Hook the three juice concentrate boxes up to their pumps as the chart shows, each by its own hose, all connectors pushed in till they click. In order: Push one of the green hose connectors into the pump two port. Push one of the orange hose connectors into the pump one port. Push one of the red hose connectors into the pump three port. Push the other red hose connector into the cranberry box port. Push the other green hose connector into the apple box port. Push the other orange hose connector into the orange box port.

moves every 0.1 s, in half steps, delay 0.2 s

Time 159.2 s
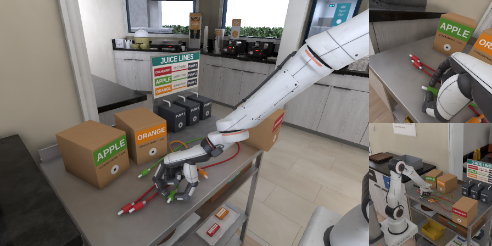C526 R492630368482593467407495537003t525549655i525583657m509564589r485561579l468559572e590498339

Rt502510495i502491496
Rt501512495i502489495
Rt501509496i501491496
R502498499t500503499i500497499
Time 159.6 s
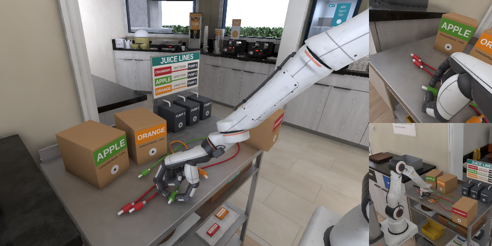C526 R492631368482592467407495536003t525549655i526583657m509565589r486561579l468559572e590498339

Rt500499500i500501500l499500500
R502498499t500498500i500502500l499500500
Rt500498500i500503500l501500500
Rt500497500l501500500
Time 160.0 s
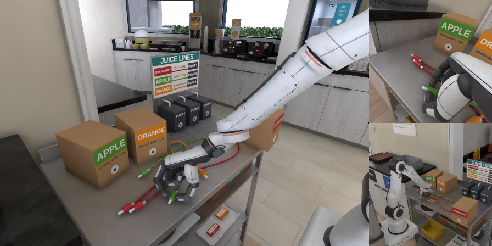C526 R492630368482592466407495536004t525548655i525583657m509565589r486561579l468559572e590498339

R501498502t500495500i499506500m500499503r500499502l501499502
R503500508500502500500t500494500i499506500m500499508l501497504
R506502513500504500500m500499508r500497509l502497508
R506506513500504500500t500498500m500500509r500498506l501499505
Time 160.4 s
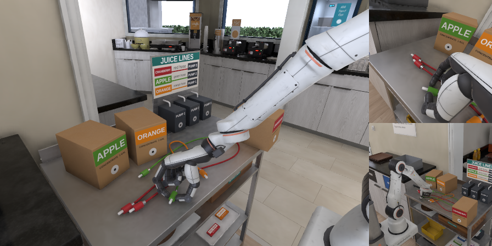C526 R492630368482592466407495536009t524545655i525587657m509564589r486561579l468559572e590498339

R504508512500504500500m500499508r500496506l501500503
R503506508m500499507r500499507l501500502
R504504505m500500503l501500502
Ri500500499m500500502l500500502
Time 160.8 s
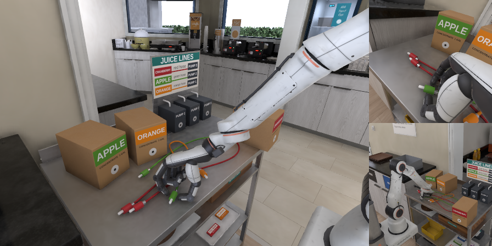C526 R493632371481592467408495538015t525541655i524592657m509563601r486557587l469556579e590498340

R501502502501500502500t498500500l500500502
Rl500500502
Rt497500500m500500501l501500502
Rt497502501i500497500l501499503
